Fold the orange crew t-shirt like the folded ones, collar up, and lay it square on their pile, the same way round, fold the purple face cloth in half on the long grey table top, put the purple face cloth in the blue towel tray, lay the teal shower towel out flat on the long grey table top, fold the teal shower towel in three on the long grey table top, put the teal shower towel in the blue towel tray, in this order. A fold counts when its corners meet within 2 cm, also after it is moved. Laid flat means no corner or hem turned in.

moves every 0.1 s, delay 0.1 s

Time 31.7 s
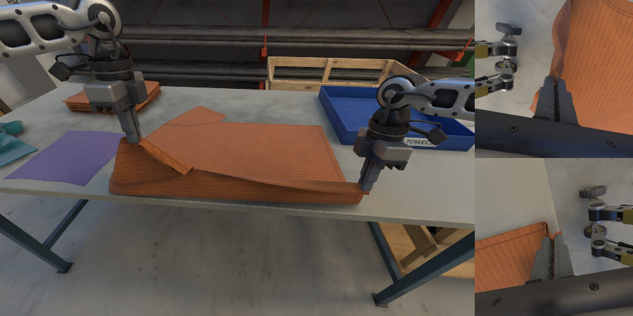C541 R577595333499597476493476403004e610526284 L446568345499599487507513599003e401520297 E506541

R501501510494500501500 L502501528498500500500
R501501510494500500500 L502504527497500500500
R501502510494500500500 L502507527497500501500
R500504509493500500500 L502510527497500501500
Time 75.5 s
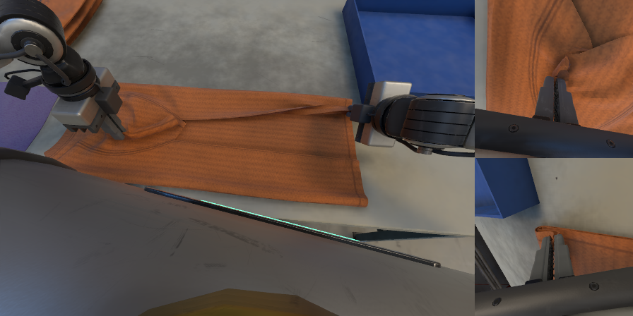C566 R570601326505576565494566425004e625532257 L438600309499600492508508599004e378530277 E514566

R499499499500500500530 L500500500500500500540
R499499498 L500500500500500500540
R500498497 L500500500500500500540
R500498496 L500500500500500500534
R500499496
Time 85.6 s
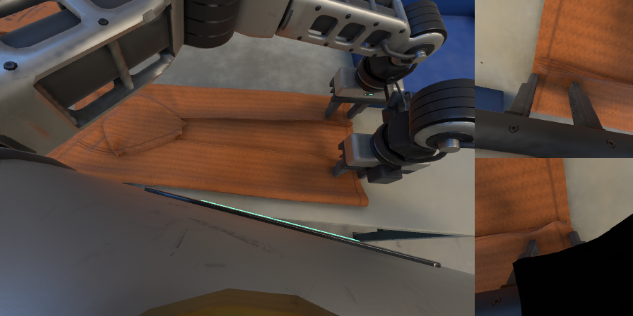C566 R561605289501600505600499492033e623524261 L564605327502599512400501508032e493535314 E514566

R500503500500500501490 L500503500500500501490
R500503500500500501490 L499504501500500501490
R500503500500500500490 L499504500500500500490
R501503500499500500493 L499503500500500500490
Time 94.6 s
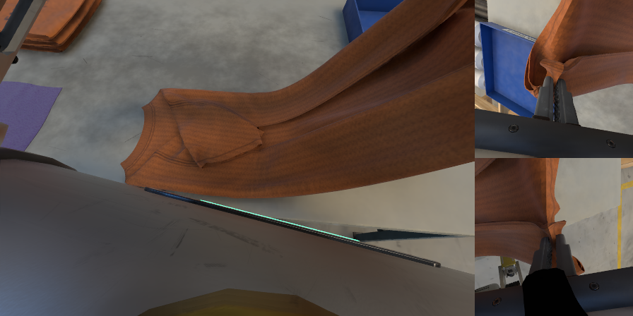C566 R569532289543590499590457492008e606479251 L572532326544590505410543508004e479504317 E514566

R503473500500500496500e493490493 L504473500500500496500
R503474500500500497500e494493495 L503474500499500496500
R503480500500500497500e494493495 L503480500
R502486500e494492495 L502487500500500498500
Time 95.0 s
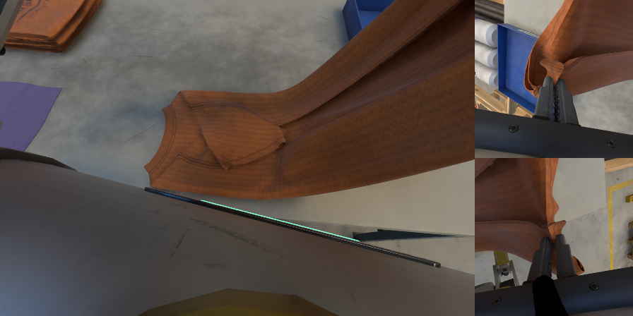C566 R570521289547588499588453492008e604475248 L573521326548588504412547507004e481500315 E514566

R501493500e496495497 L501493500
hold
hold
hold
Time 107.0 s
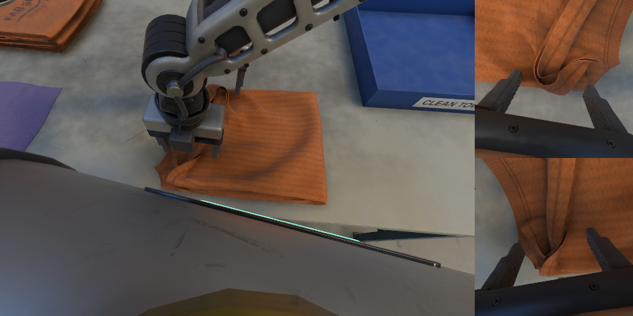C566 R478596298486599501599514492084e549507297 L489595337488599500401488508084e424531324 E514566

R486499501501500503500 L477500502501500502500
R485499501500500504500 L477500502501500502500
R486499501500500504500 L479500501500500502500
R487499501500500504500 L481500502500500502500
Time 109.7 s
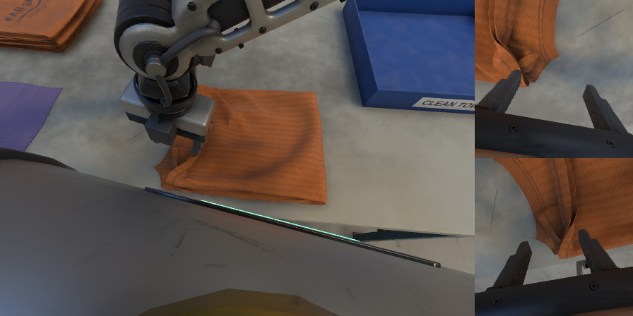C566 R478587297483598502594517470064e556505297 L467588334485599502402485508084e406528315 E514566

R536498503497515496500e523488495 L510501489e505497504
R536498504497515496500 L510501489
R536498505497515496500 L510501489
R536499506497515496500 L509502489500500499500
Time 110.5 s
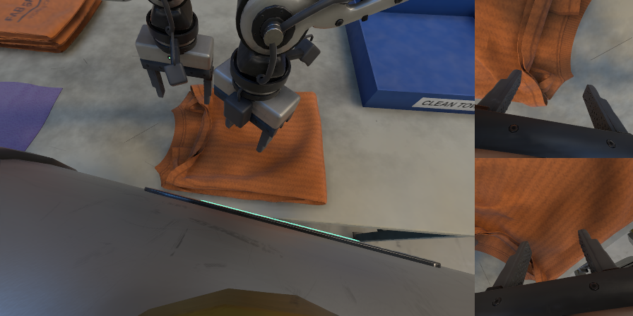C566 R510586301494600498571503430064e578499291 L475589324486599502401486508084e412528318 E514566

R530500510497515496500e516496492 L507502491
R529500511497515496500e515498493 L506502491
R528500512497515497500 L506502491
R526500513497515498500 L505502491
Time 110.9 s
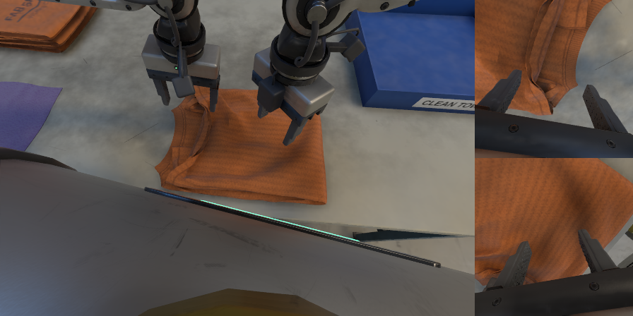C566 R524586306499600495553496415064e586498288 L478590320487599502401487508084e414528319 E514566

R525501515497515498500 L504504491
R525501518497515498500 L504505491
R523501521497515499500 L504506491
R522501523497515499500 L503508492
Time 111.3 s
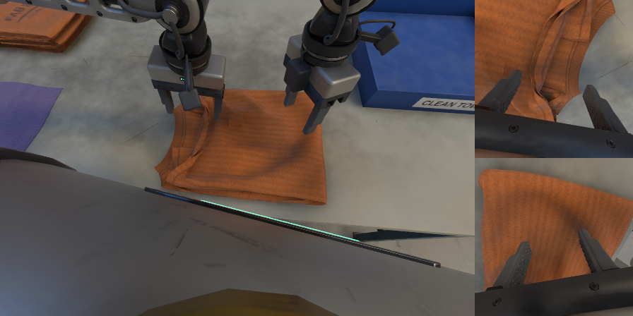C566 R535586313500600490531491405064e592500286 L480591316487599502401487508084e416530321 E514566

R519502524496515498500 L502509494
R515503526497515498500 L501509496
R510505529497515498500e491508508 L500511499
R508506530497514498500e486510511 L499513500
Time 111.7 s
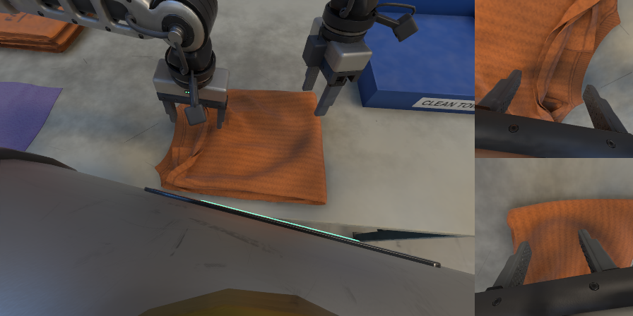C566 R543587325499599485508485401064e590504288 L481596314487599502401487508084e417532321 E514566

R505506525498511498500 L499512500
R502505518499508499500 L499509500
R501503509
R500500503500501500500
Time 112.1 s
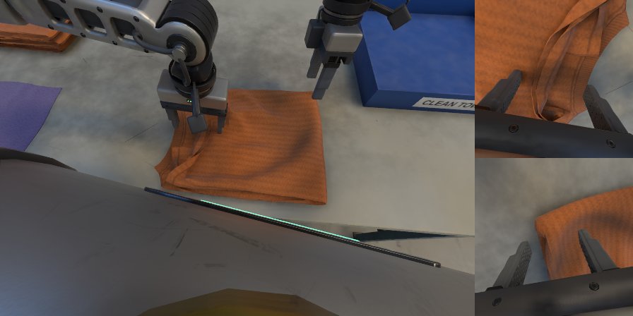C566 R544589334498598482492482402064e586508291 L481600314487599501401487508084e417534321 E514566

L500500500
R500500500
hold
L498500500
L493500501
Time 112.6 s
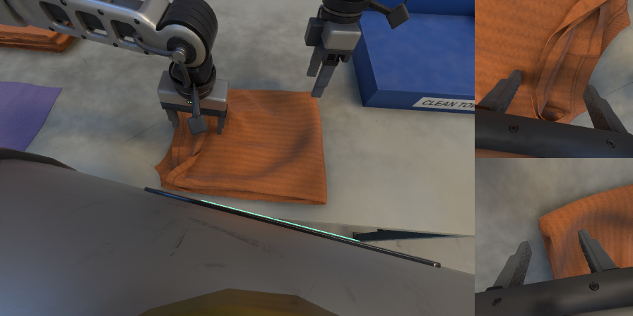C566 R544589335498598482492482402064e586508292 L480600314487599502401487508084e416534321 E514566

L489501501500500501500
L485501501
L483500502500500502500
L482500502e487494492
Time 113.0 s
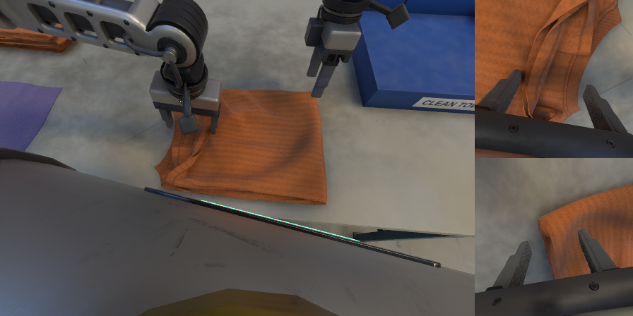C566 R544589335498598482492482402064e586508292 L475600314486599502401486508084e411534318 E514566

L482501501500500502500
L481501501500500502500
L481500502500500502500
L482500502500500502500
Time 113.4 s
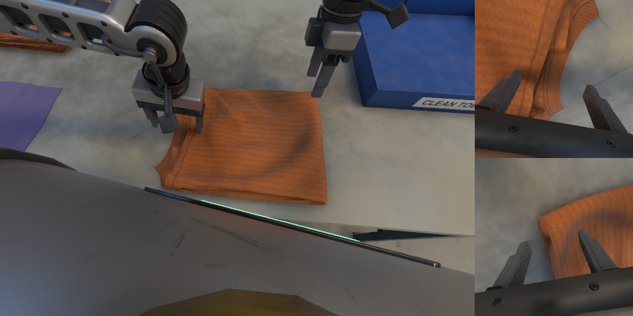C566 R545589335498598482492482402064e586508292 L467601315483599501402483508084e404532313 E514566

L483500502
L484500501500501501500
L486498502500503501500
L489494504499505499500
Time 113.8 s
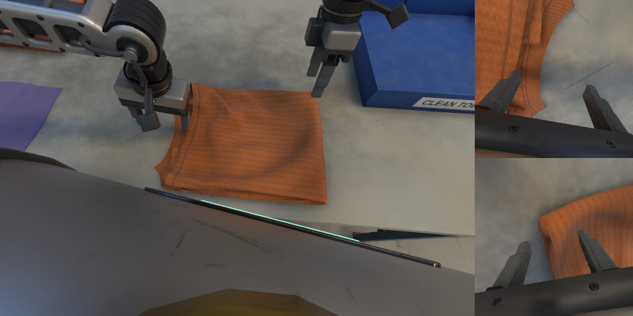C566 R545589335498598482492482402064e586508292 L459600316481598502402481510084e399532309 E514566

L491490506498507498500
L492487507498507498500
L493486508499507498500
L496488506499505499500
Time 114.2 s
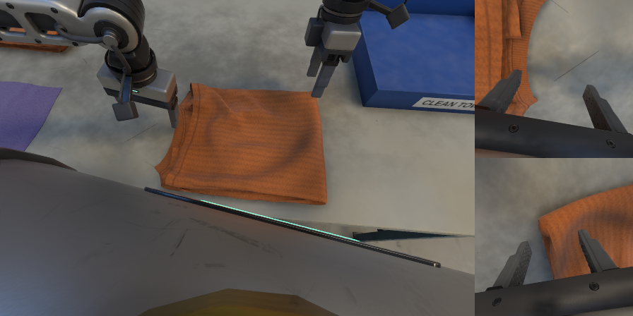C566 R545589335498598482492482402064e586508292 L455596319484599501403485520084e394529304 E514566

L498492504500503499500
hold
hold
hold
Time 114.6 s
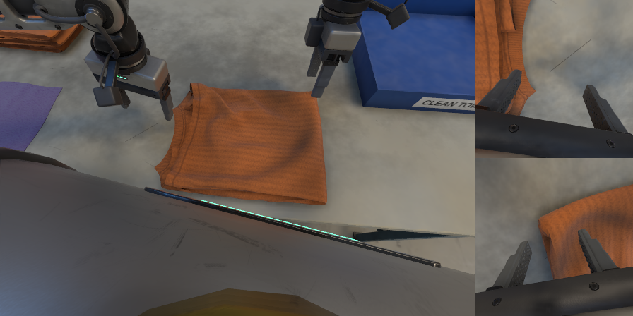C566 R545589335498598482492482402064e586508292 L455593320486599502404486524084e393529303 E514566

R500500500500500500488 L503499503499504500468
L506497506498508499500
L509495508498511498500
R500500500501500500500 L511494509497514497500
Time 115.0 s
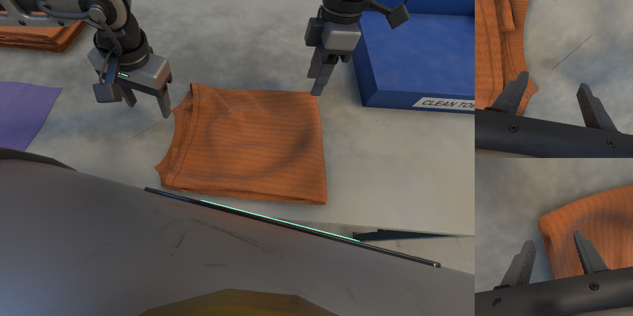C566 R544589335498598482492482402052e586508292 L456592322487599501406487532052e394528304 E514566

L511495510497515497500
R500501501 L511496510497515497500
L510496510497515497500
L511497509497515497500e508494507
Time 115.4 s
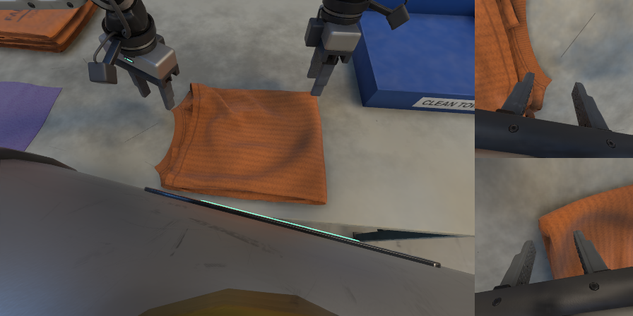C566 R544589335498598483492483402052e586508292 L461590326491600498416493553052e397528307 E514566

R500500501501500499500 L511497509498514497500e508494507
R500500501 L511497509498514498500e509499508
R500501501 L510498508497515498500
L510500508497515497500
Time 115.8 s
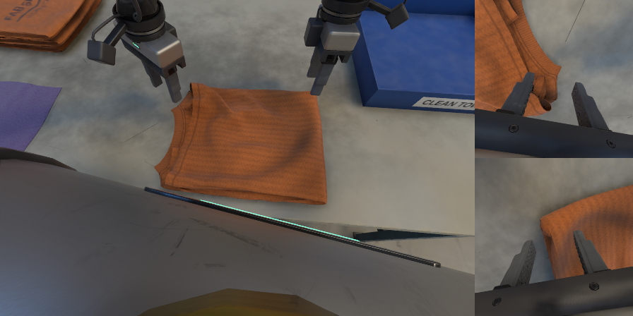C566 R544590335499599484492484402052e586508292 L466588330494600496430499571052e401527311 E514566

R500501501 L510500508497515497500
R500501501 L511499507497515497500
L511499507497514497500
R500501500501500500500 L510500507498514497500
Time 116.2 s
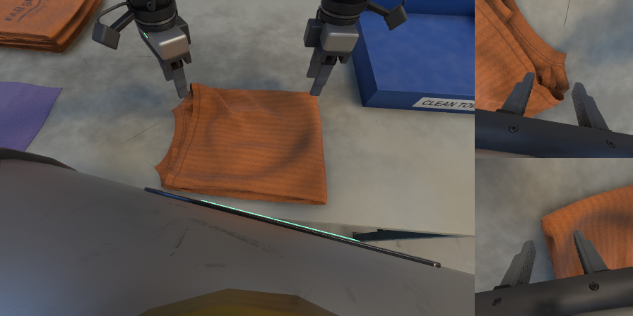C566 R545590336499599484492484402052e586508292 L471588333497600492448505585052e405527314 E514566

R500502501 L509500507498515497500
L510500507498515498500
R500502501 L510502507498515498500
R500502501 L510503507498515498500
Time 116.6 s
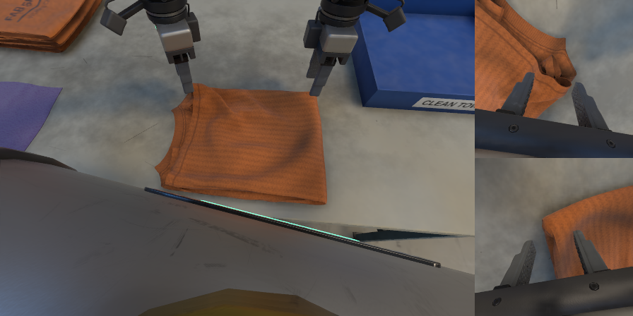C566 R545591336499599485492485402052e586509292 L475588337499599489469510595052e409528317 E514566

R500502502 L509503506498515498500
R500503502 L509504506498515498500
R500503501 L510506506498515498500
R501503502 L509506505498514498500
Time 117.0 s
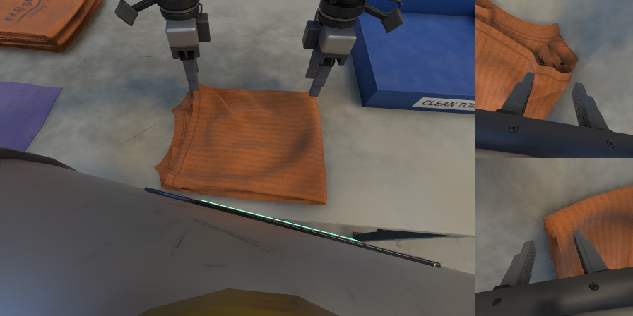C566 R544592336499599484492484402052e585510292 L479590339499599486492514599052e414530320 E514566

L507504504499511499500
R500501501 L505503503499508499500
hold
hold
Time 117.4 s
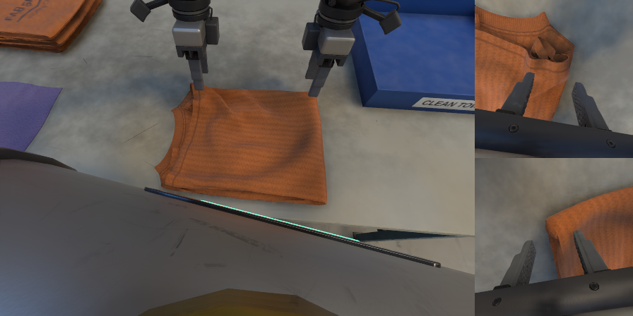C566 R545593337499599484492484402052e585510293 L482592341498599484508517598052e417531321 E514566

L500500500
hold
R500501500 L500501500500500500503
R499504499 L500504500e502498501
R498508498 L500509500
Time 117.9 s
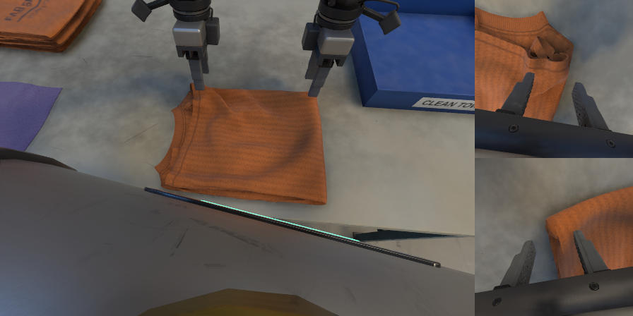C566 R545593337499599485492485402052e585510293 L482592341499599484508516598055e417530321 E514566

R497512496 L499513500
R496515496 L499515500
R496515496 L499516500501500500500
R496515496 L500516500
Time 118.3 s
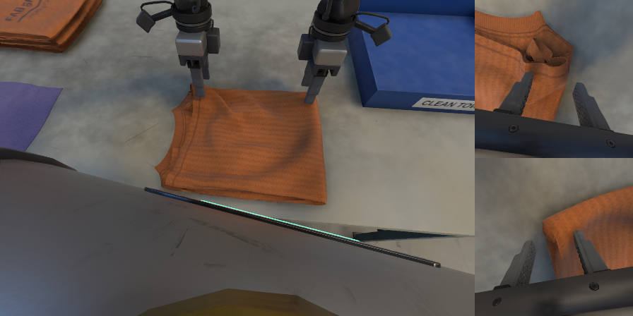C566 R543599335499599484492484402052e585513294 L482598341499599484508516598055e418533321 E514566

R497512497 L499513500
R498508498 L499508500
R499504499500501501500 L500504500
hold
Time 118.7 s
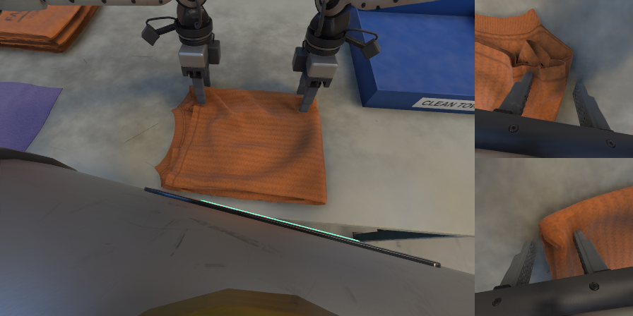C566 R542603334499599484492484402052e584515294 L482603341499599484508516598055e418535321 E514566

hold
hold
hold
R500502500 L500502500
R500505499 L500504500
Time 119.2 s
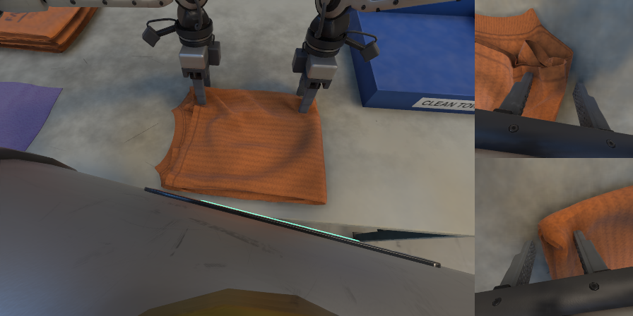C566 R542604334498599484491484402052e584516294 L482604341499599484508516598055e418535321 E514566

R500506499
R500505499500500499503 L500501500
R500503500500500499503 L500502499
hold
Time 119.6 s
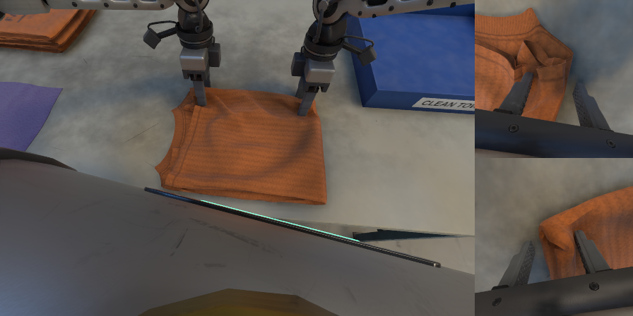C566 R542606334499599484491484402055e584517295 L482605341499599484508516598055e418535321 E514566

R500502500 L500503500
hold
R500503499 L500502500
L500502500
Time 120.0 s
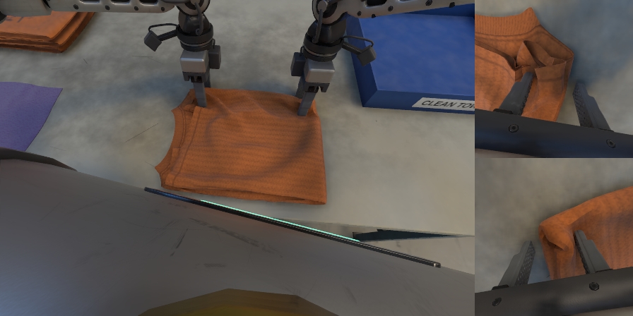C566 R542606334499599485491485402055e584517295 L482606341499599484508516598055e418536321 E514566

hold
R500504499 L500502500
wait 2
R500504499499499501460 L500502500500501500460
R500503499499499501460 L500502500500501500460
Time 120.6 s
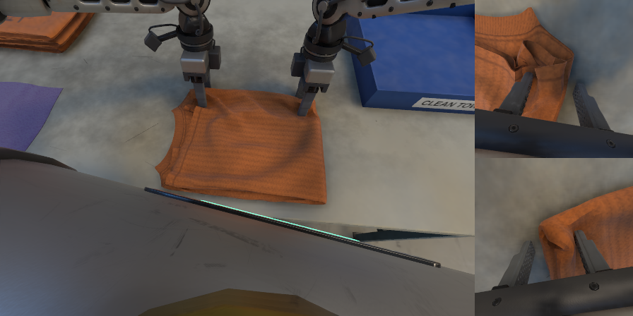C566 R542606334499599485491485402047e584517295 L482606341498599485509515598038e418536321 E514566

R500503500499500500460 L500502500500500500490
R501503501500500499491 L499504501500500500492
L499503501499500500490
R501503500500500500495 L499502500500500500490
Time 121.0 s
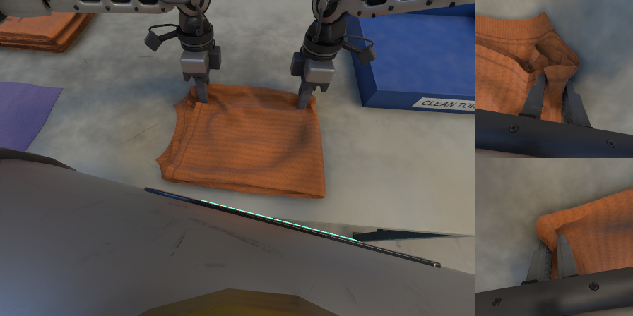C566 R542605334499599484491484402010e584517295 L482605341499599484509516598013e418536322 E514566

R501503501500500500495 L499504500500500500494
L499503500500500500493
L500503500500500500495
L500503500500500501495
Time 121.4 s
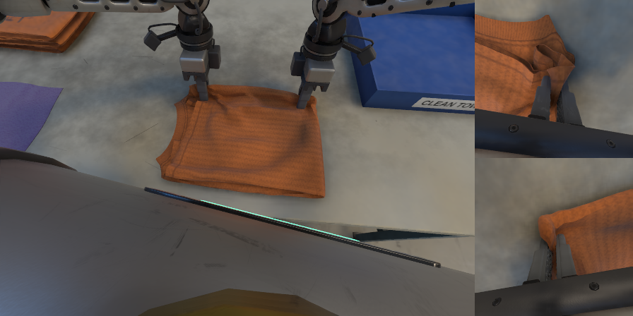C566 R542605334499599484491484402008e584517295 L482605341499599484509516598009e418536321 E514566

hold
L499503500500500500500
hold
hold
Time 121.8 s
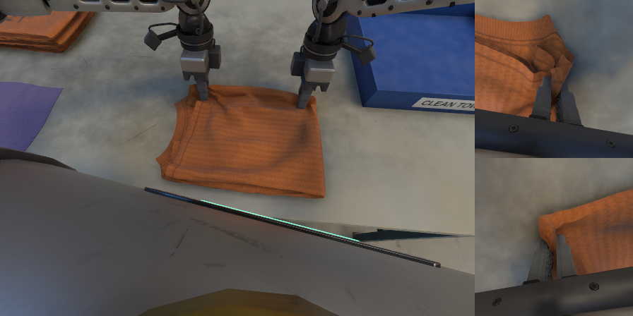C566 R542605334499599484492484402008e584517295 L482605341499599484509516598009e418536321 E514566

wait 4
R501498500 L499497500
R501491499 L499490499
R501485497 L500484498
R500480497499500500500 L500480497499499501500
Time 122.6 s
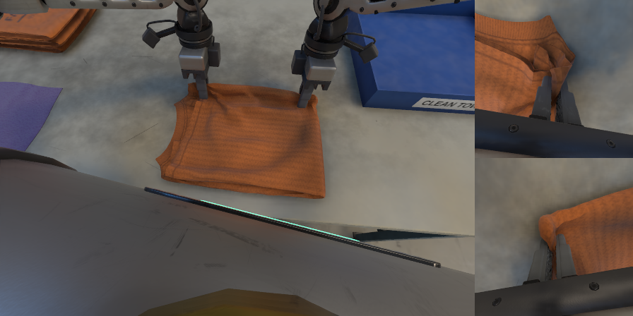C566 R542602333499599484491484402008e585514294 L482602340499599484509516598008e417534321 E514566

R500478497 L499479496
R500479496 L499479496499500500500
R500479495499500500500 L500479495
R500479494 L500479495499500500500
